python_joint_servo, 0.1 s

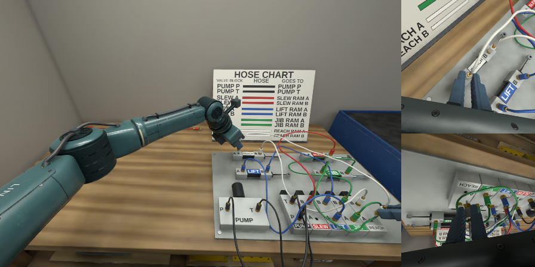R joints 105 115 -108 123 96 -56 -25, 348 -435 967, 52 28 -81, -49 87 -1, 10. L joints 82 0 -84 55 85 -54 -8, 608 -131 964, 29 -52 -81, -87 -49 1, 11. Torso joints 400. Base. Head 0 34. Camera 118 0 1346, 83 0 -56, 0 -100 0
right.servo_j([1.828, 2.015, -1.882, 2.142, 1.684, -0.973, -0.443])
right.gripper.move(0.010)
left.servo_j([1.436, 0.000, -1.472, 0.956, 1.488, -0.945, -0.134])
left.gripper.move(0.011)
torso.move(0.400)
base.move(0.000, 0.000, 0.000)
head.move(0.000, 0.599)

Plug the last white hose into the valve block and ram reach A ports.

right.servo_j([1.814, 2.008, -1.914, 2.137, 1.670, -0.929, -0.448])
right.gripper.move(0.000)
left.servo_j([1.421, -0.011, -1.474, 0.936, 1.481, -0.931, -0.144])
left.gripper.move(0.000)
